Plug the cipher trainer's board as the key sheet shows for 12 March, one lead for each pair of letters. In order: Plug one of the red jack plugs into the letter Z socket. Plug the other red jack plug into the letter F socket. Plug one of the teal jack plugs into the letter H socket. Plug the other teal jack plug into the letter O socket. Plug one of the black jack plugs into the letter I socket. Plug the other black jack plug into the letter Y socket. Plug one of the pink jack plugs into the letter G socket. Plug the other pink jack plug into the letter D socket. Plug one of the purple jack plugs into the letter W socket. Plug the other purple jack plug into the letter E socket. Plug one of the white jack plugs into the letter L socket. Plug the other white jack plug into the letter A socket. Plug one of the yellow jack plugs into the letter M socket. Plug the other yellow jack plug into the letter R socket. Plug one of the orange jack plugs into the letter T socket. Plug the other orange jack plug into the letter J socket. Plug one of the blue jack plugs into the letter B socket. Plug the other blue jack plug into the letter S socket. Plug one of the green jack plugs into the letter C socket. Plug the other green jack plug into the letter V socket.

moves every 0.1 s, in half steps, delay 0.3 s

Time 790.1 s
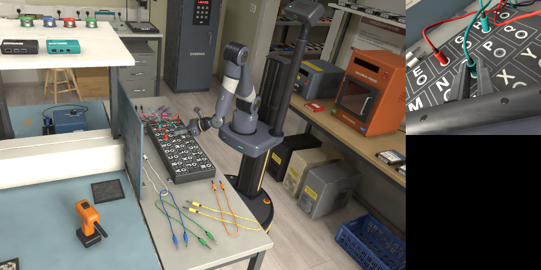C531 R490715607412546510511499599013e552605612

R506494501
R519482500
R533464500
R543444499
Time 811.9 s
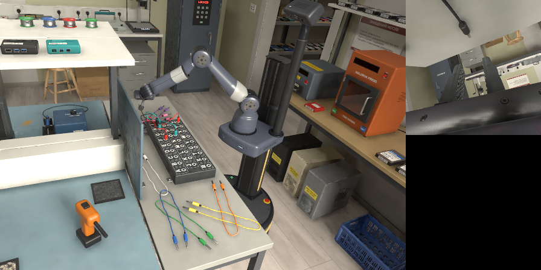C531 R432714689473557577405496470030e513625647

hold
hold
R502498501
hold
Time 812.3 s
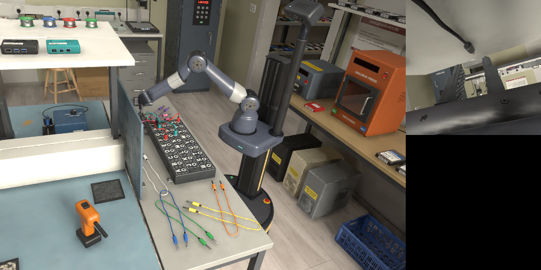C531 R432722689475557578405500469030e509631646

R501500503
R498514515
R493528526
R493536531
R493534526
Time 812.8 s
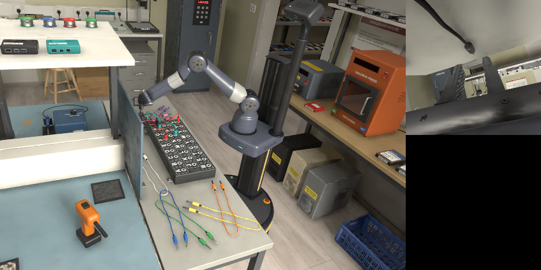C531 R432722690475558578405500469030e509630647

R497524517
R498516511
R500508504
R501506503
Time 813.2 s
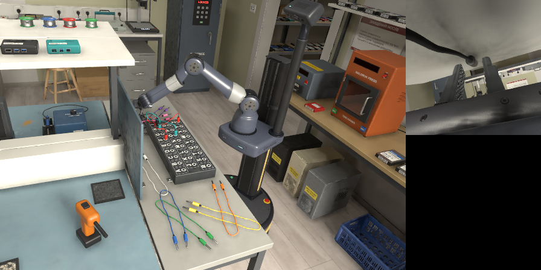C531 R430730696475558578405500469030e506636650

R501506503500498500470
hold
hold
hold
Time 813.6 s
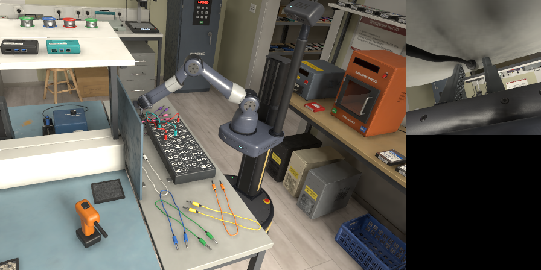C531 R430730696475557578405500469030e505637650

R499506502499500502500
hold
hold
hold
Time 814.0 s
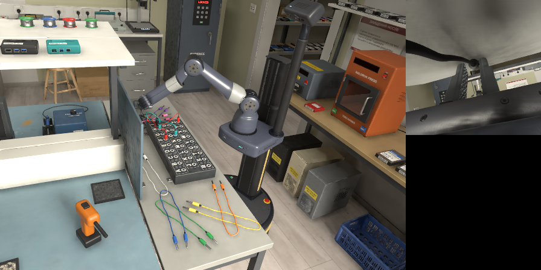C531 R431731697475557578405501469016e505637650

R497498501
R499480502497498505500
R503454499497500508500
R509430496498502511500
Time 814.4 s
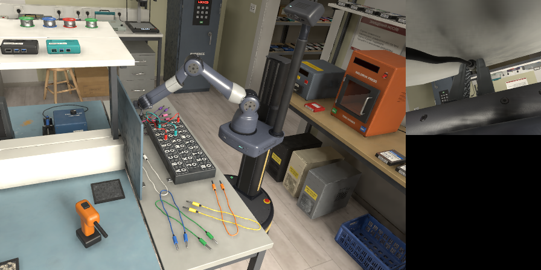C531 R430731696475557578405501469013e505637650

R515414495496504514500
R521404492495506520500
R531404488490510524500
R540412485488512528500
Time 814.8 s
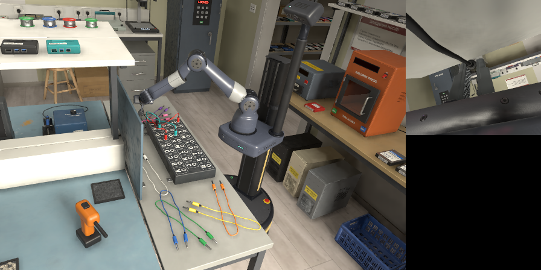C531 R431720696471556577405494469013e509631650

R547422485485512528500
R551436482482514529500
R554448482482516529500
R553458479480516528500
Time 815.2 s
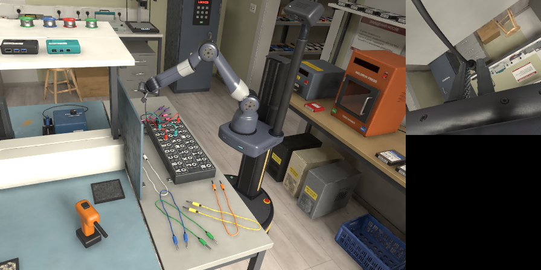C531 R438700693466556575406474477013e522615650

R553466479481514526500
R553474479480514525500
R553480479480516525500
R553484479478516524500
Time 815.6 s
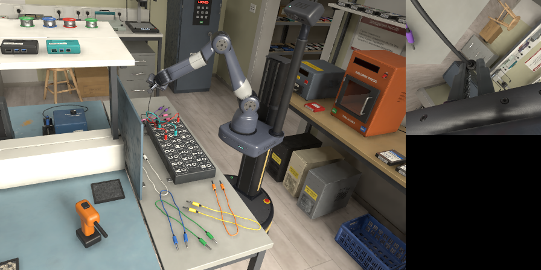C531 R447690689462558572412454490013e536604649

R551488478478516524500
R550490477478516524500
R548494476476516523500
R549496474476516523500
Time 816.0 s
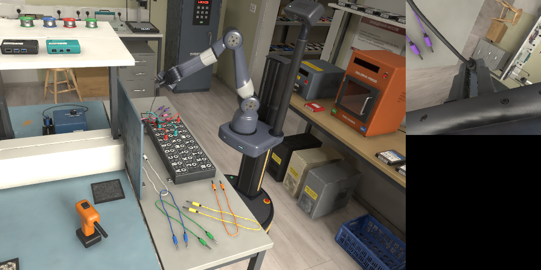C531 R460685684458561567424436510013e549597648

R547498473477516521500
R546500472476516520500
R542500474475514522500
R539500472475514522500
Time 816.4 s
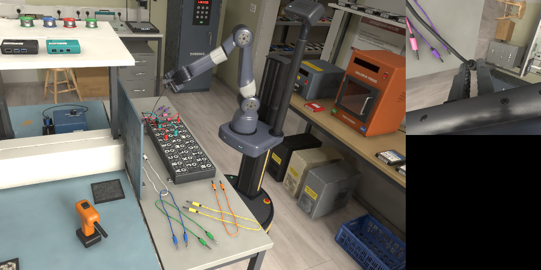C531 R469684679455563563437427528013e560593648

R537500471476516520500
R535502470474516519500
R533502469473514521500
R532502468473514521500
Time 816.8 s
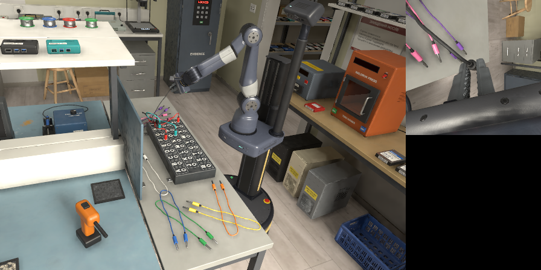C531 R478684672450566557454425547013e571590649

R529502469472514518500
R526502466472514518500
R523502467472514518500
R521502466472514515500
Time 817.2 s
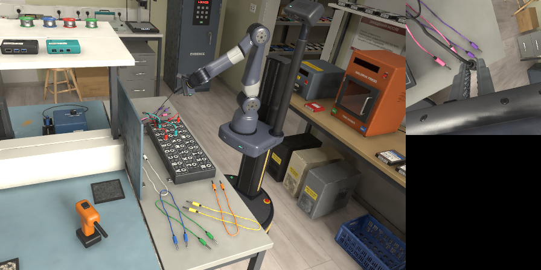C531 R486685664445568549475431568013e580589650

R519502465470514514500
R518504464470514514500
R516504463470514514500
R514508462468514513500
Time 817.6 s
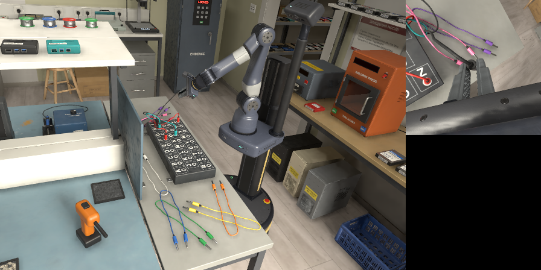C531 R491685658441569542490442581013e586589651

R512508462469516512500
R510510461469516509500
R511514460470516507500
R511518460470516507500
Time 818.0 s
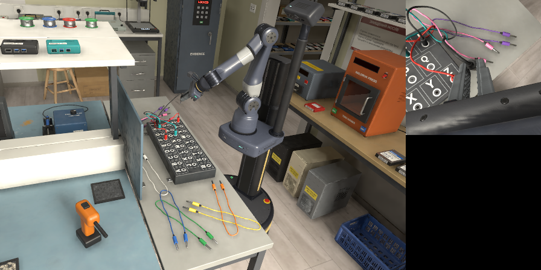C531 R494686649437571532507465593013e590589653

R509524459469518504500
R506532459469520500500
R505544461473520495500
R504556467482516491500
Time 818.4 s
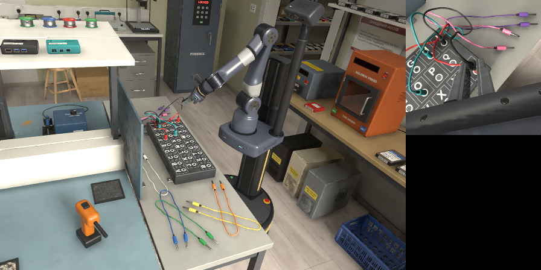C531 R497690640436573524521487597013e590589653

R503558476491512488500
R502548489498506487500
R501532498501502491500
hold
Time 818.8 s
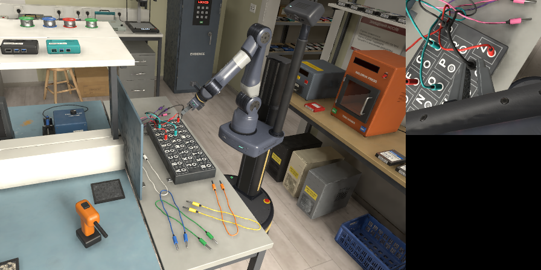C531 R498699633441578520533502594013e581589648

R500502500
hold
hold
hold
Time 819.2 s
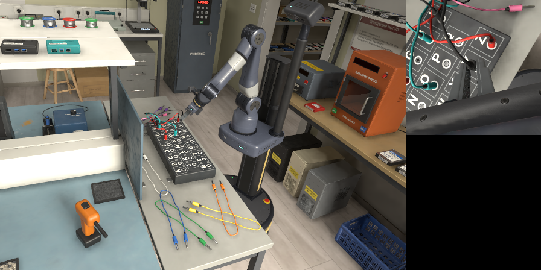C531 R498706631447582521536500593013e573590644

R501504503
R501510503
R499510502
R499508502502500501500
R500510500
R500514500500500500500
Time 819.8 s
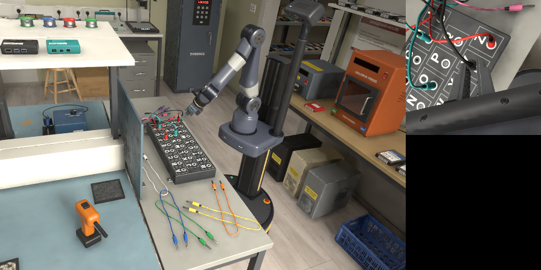C531 R498706631447582521536500593013e572590643

R500516500
R501514503
R500508500
R500504500
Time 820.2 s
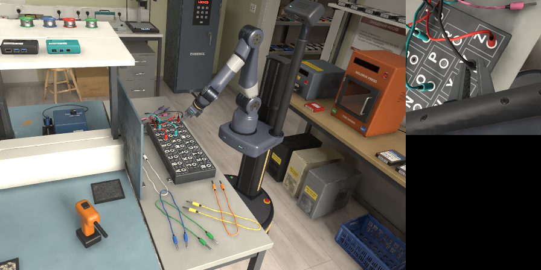C531 R498709631446582521536499593013e570591642

hold
hold
R500510500
R500518500
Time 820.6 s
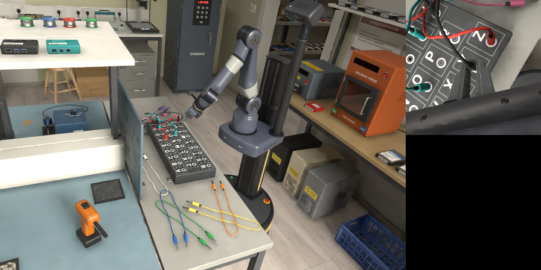C531 R498711631446582521536500593013e568591641

R500524500
R500526500
R500526500
R499532502
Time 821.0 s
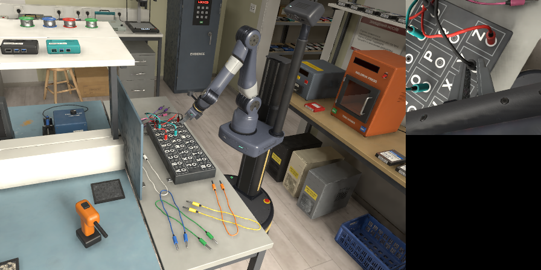C531 R498713631446581521536500593013e566592640

R500526500
R502518501
R502518501
R502516501
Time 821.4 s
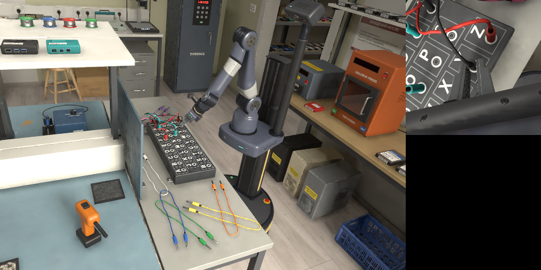C531 R498716631445581522536500593013e562593637

R502510501
R502502501
R502498501
R502494501
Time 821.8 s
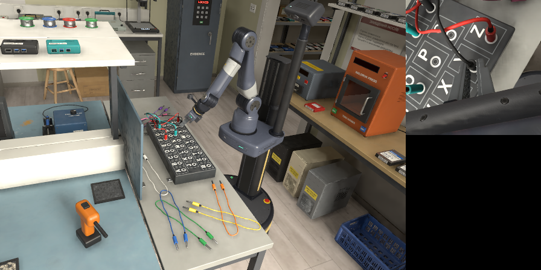C531 R498716631445581522536500593013e562593637

hold
hold
R502494501500500500514
hold
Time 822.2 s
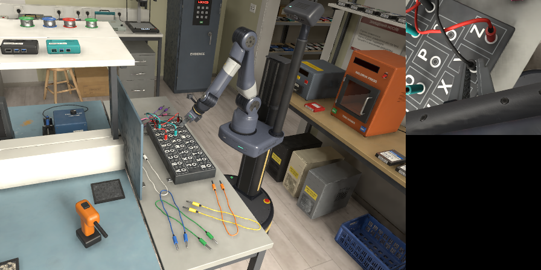C531 R498716631446582521536500593013e563593638

hold
hold
R503498499
R512488496
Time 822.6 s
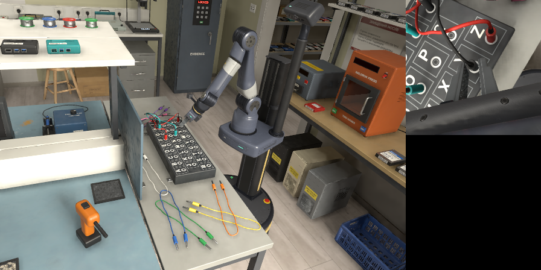C531 R497716631447582521536499593019e563593638

R521474492
R533454488
R542438486500500500503
R547424485
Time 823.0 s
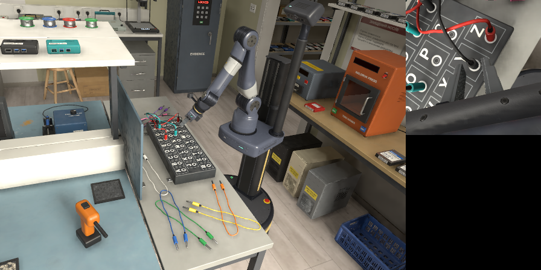C531 R498715631447582521536500593027e565592639

R544416485
R519410496500496504500
R489412510504490509500
R471430520512486503500
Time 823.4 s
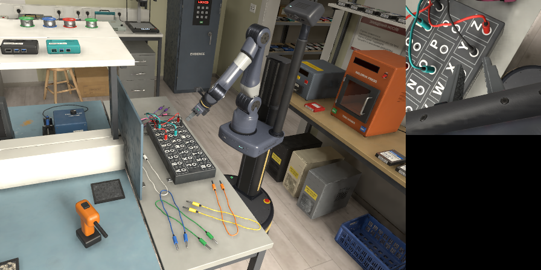C531 R507702628446582521536500593030e582589648

R464456524523484493500
R463476526529484487500
R465486526529484483500
R468490525528484482500
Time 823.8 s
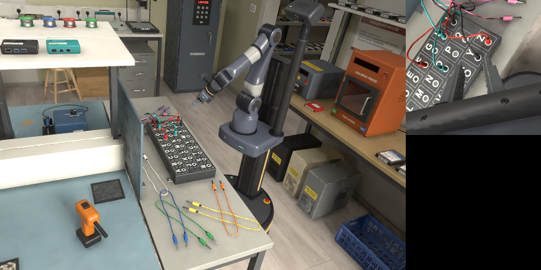C531 R507684629443579520530497595030e596590659

R468492525527484479500
R470496526524484477500
R470498526522482476500
R471498527522482476500
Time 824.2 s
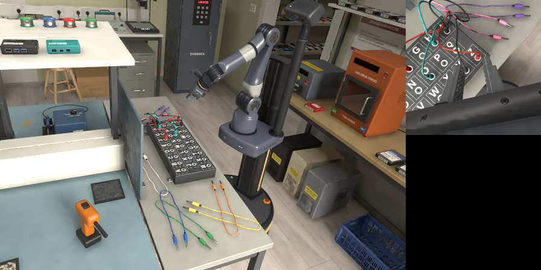C531 R501680634448581529518477596030e592589655

R471498527519482477500
R473498528518482476500
R473498528516480475500
R473500528514480473500
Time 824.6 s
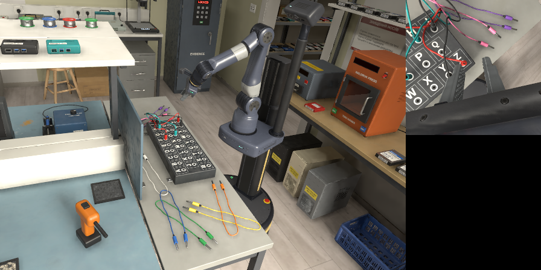C531 R494679639459583537500460591030e584589650

R475502529512480472500
R478504528511480471500
R478506528511480471500
R479510527508480472500
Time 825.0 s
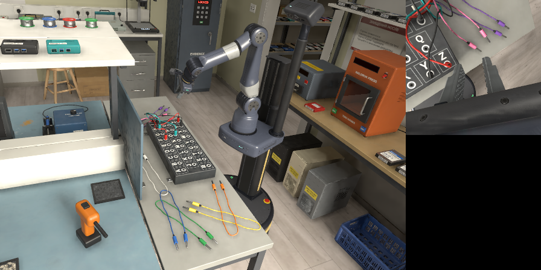C531 R488679646471586542475451584030e575590647

R480516525506480471500
R481524526505480470500
R482530524503480469500
R484540523501482468500
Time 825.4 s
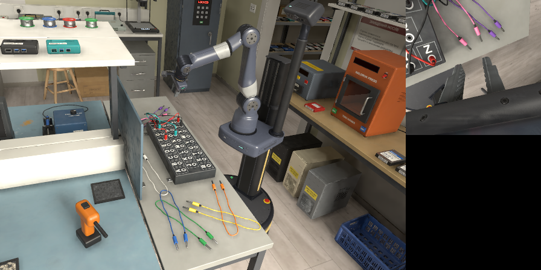C531 R483681652484588544453454575030e566591646

R485550524501484468500
R487560520501484468500
R489570517500486467500
R492584514498490468500
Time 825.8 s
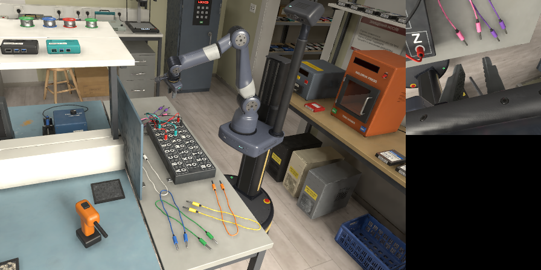C531 R479687657499590544433466566030e554595645

R493592512499492471500
R496588510501494475500
R500578504501496479500
R499556502501498487500
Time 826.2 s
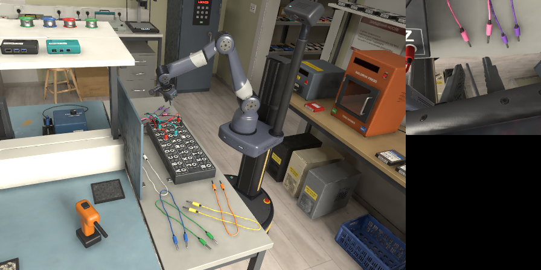C531 R477703661517588544420486559030e537603644

R500540500500500493500
R502520501499500497500
hold
R502498501
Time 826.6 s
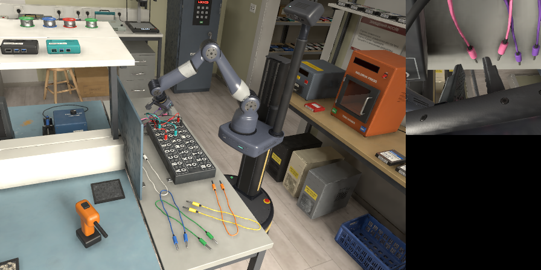C531 R476719663529584545417499556030e523614643

hold
R502500501
R510510511495498504500
R517522522490498505500
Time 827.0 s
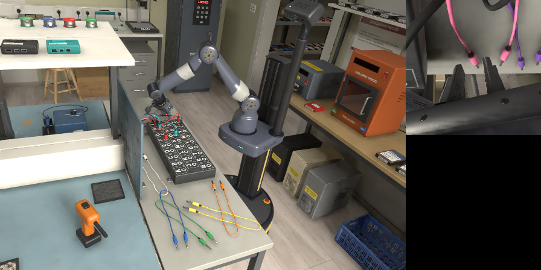C531 R476722663530584545417500556030e521616643

R519528526490498505500
R515530521494498506500
R510524514498500503500
R506518506
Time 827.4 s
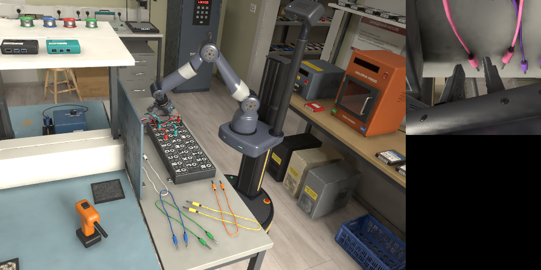C531 R478725665528586542417500555030e522615645

R503510502
R502504501
hold
R500500500500500500470
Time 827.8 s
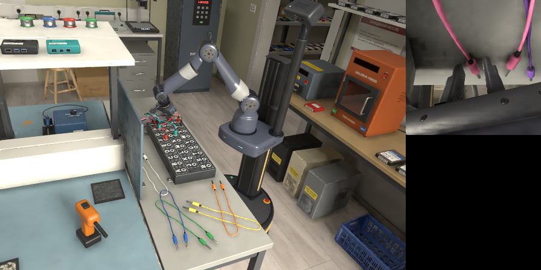C531 R480731668526588540417500555030e522615647

hold
hold
R502498501
hold
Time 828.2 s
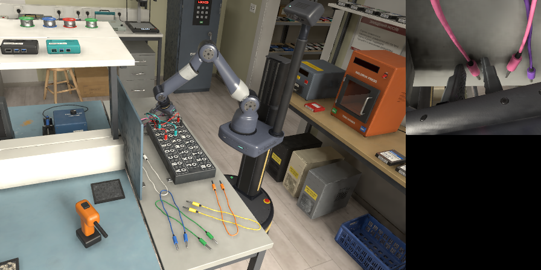C531 R480731668526588540417500555022e521616647

hold
R502496501
R502482501498500503500
R503464499497500508500
R503442499497500512500
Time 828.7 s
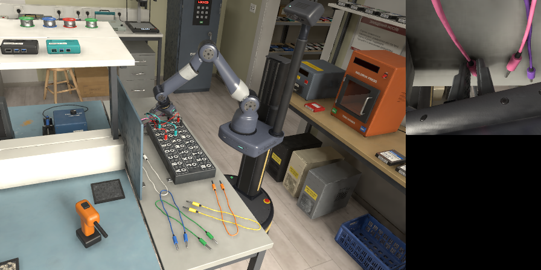C531 R480731668526588540417500555013e521616647

R502424497495500516500
R505410496491502518500
R506404494487504520500
R508402491482502524500
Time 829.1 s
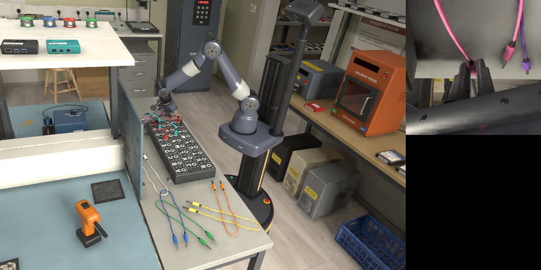C531 R480724668521590539417496555013e527610648

R511406486478502524500
R512418484474502524500
R513428482472500523500
R512440481471498520500
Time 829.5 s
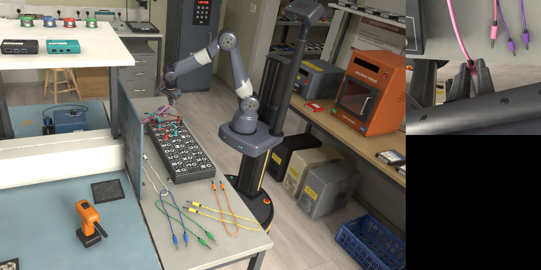C531 R481703666507595530419488557013e546598650

R513450480470498519500
R514460478470500519500
R513466475470500519500
R512474472468498518500
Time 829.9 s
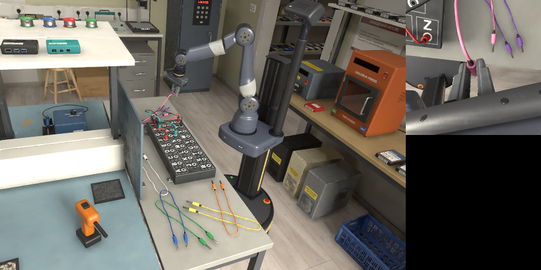C531 R484687662490599510421486560013e565591652

R511480471468498518500
R511484471470500519500
R509488470470500519500
R508492468468500520500
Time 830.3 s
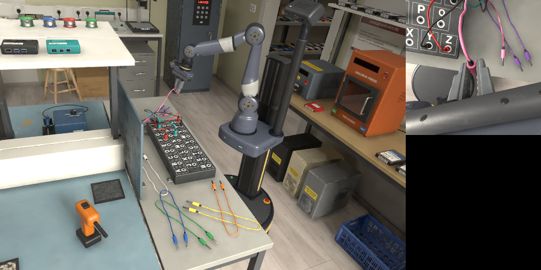C531 R486680657476596487423489563013e577589652

R506496464468502520500
R504498460468504520500
R500500458471504520500
R496500453472504523500
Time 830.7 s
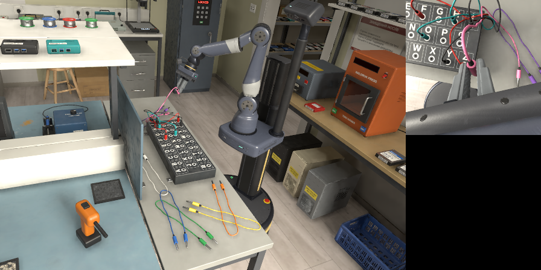C531 R488677650462586466424492565013e584589652

R493500446472504523500
R489500442473506521500
R482502437476506520500
R477506434481506519500
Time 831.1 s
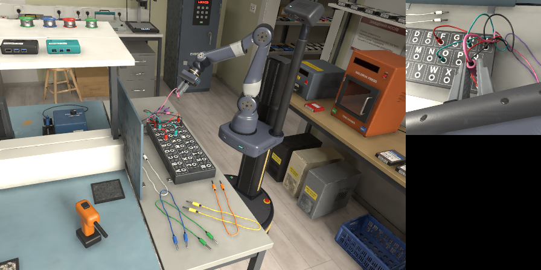C531 R488677642449572452427494568013e586589651

R473512434485506517500
R471522430488508511500
R467536428491508506500
R468554433498506499500
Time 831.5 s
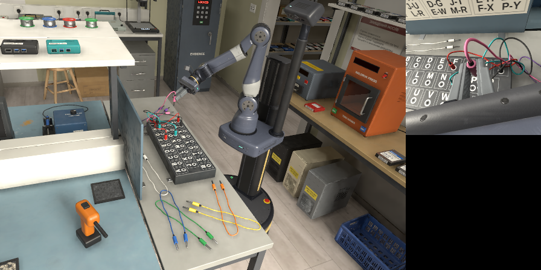C531 R484678627436551443432495573013e582589652

R472572443503504492500
R480578460505504489500
R489574476503502488500
R495558490502500489500
